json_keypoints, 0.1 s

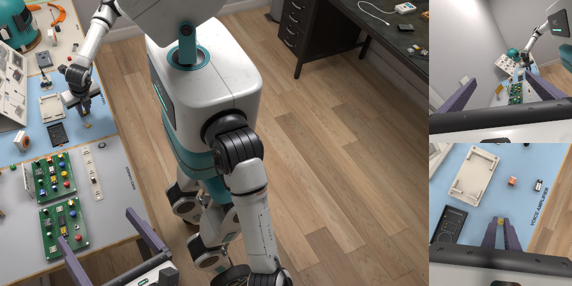R 360 -423 798, 10 -33 -94, -96 -29 0, 17. L 368 291 1171, 29 -95 -7, -91 -26 -32, 128. Base. Camera 294 647 1814, -26 -57 -78, -92 40 2
{"right": {"points": [348.4, -383.3, 910.3, 377.8, -417.5, 797.5, 342.6, -428.0, 797.5]}, "left": {"points": [333.1, 405.7, 1179.6, 300.4, 272.3, 1147.8, 435.6, 310.1, 1194.6]}, "base": [0.0, 0.0, 0.000]}

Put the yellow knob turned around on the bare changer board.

{"right": {"points": [348.8, -382.0, 929.8, 370.5, -418.5, 817.0, 351.2, -424.3, 817.0]}, "left": {"points": [332.8, 405.6, 1179.6, 300.4, 272.1, 1147.8, 435.5, 310.2, 1194.7]}}
